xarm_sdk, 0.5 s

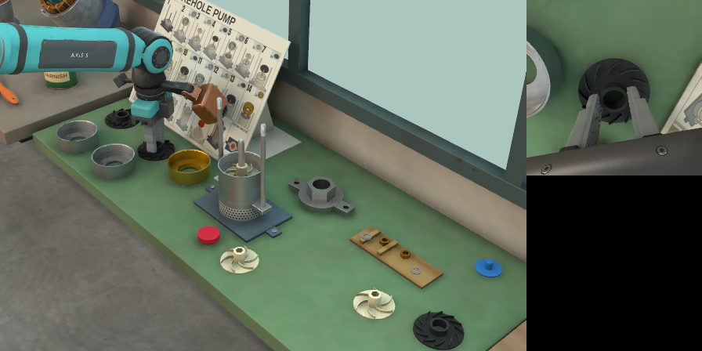R 805 122 823, 0 0 -100, 83 55 0, 31. Camera 85 -1229 1779, 50 66 -57, 80 -60 0
arm.set_servo_cartesian([805.2, 122.0, 823.0, -179.9, 0.1, 123.6])
arm.set_gripper_position(238)

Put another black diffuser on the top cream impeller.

arm.set_servo_cartesian([805.6, 116.3, 888.9, -179.8, 0.1, 124.6])
arm.set_gripper_position(191)
